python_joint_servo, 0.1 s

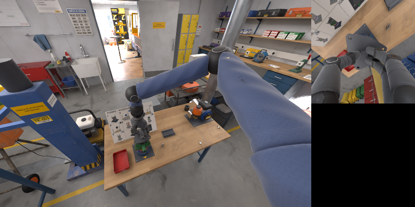R joints 99 8 -111 112 -69 2 -56, 585 115 223, -1 0 -100, -37 -93 1, 12, tips 0 -18 176, 15 17 177, -15 15 178. Torso joints 875. Base. Camera 144 -1 882, 77 1 -64, 2 -100 0
arm.servo_j([1.730, 0.140, -1.930, 1.957, -1.205, 0.027, -0.970])
arm.gripper.move(0.012)
arm.move_thumb(0.000, -0.018, 0.176)
arm.move_index(0.015, 0.017, 0.177)
arm.move_middle(-0.015, 0.015, 0.178)
torso.move(0.875)
base.move(0.000, 0.000, 0.000)

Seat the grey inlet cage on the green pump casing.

arm.servo_j([1.733, 0.141, -1.927, 1.959, -1.207, 0.031, -0.969])
arm.gripper.move(0.000)
arm.move_thumb(0.000, -0.009, 0.172)
arm.move_index(0.015, 0.011, 0.175)
arm.move_middle(-0.015, 0.008, 0.175)
